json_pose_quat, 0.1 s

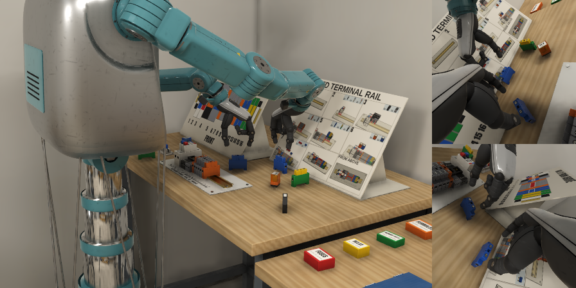R 547 -62 913, 0 1 -100, 3 100 1, 35, tips 15 12 124, 15 81 125, 6 44 74. L 440 17 910, 0 0 -100, -85 52 0, 35, tips 15 -13 125, 15 -81 126, 7 -44 74. Base. Camera -498 -1468 1402, 48 83 -27, 87 -50 0
{"right": {"position": [0.547, -0.062, 0.913], "rotation": [0.001, 0.015, 1.000, 0.004], "gripper": 0.035, "thumb": [0.015, 0.012, 0.124], "index": [0.015, 0.081, 0.125], "middle": [0.006, 0.044, 0.074]}, "left": {"position": [0.440, 0.017, 0.910], "rotation": [0.002, 0.488, -0.873, -0.001], "gripper": 0.035, "thumb": [0.015, -0.013, 0.125], "index": [0.015, -0.081, 0.126], "middle": [0.007, -0.044, 0.074]}, "base": [0.000, 0.000, 0.000]}

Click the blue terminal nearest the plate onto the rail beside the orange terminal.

{"right": {"rotation": [0.001, 0.016, 1.000, 0.004], "index": [0.015, 0.080, 0.125]}, "left": {"position": [0.439, 0.017, 0.893], "rotation": [-0.002, 0.496, -0.868, -0.003], "gripper": 0.025, "thumb": [0.015, -0.023, 0.124], "index": [0.015, -0.071, 0.125], "middle": [0.007, -0.044, 0.072]}}
